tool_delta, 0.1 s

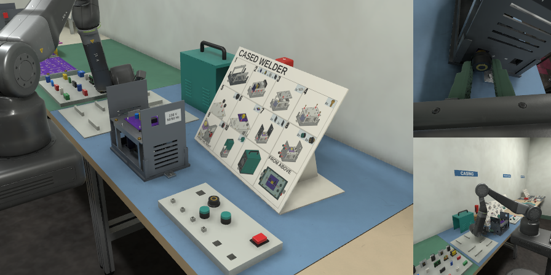R -212 503 1104, 29 43 -86, -71 -50 -49, 26. Base. Camera 1339, 0 44 90, 100 0 0

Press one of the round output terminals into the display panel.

R504500509499501500475
